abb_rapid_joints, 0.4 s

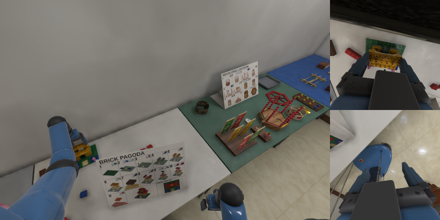R joints 2 -33 136 0 -103 0, 232 -221 120, 0 0 -100, -3 -100 0, 94. L joints 34 39 49 0 -87 -5, 553 539 98, 1 0 -100, 49 -87 0, 88. Torso joints 708. Base. Camera 110 0 894, 68 0 -73, 0 -100 0
T_ROB_R: MoveAbsJ [2.0,-33.0,136.1,0.0,-103.0,-0.3], vmax, fine, tool0;
T_ROB_R: g_MoveTo 94.0;
T_ROB_L: MoveAbsJ [34.4,38.8,48.7,0.2,-87.2,-5.1], vmax, fine, tool0;
T_ROB_L: g_MoveTo 88.4;
Set_torso [708.0];
Set_base [0.0,0.0,0.0];

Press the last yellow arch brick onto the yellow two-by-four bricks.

T_ROB_L: MoveAbsJ [34.3,38.8,47.0,0.2,-85.5,-5.5], vmax, fine, tool0;
T_ROB_L: g_MoveTo 78.6;
Set_base [0.1,-0.1,0.0];
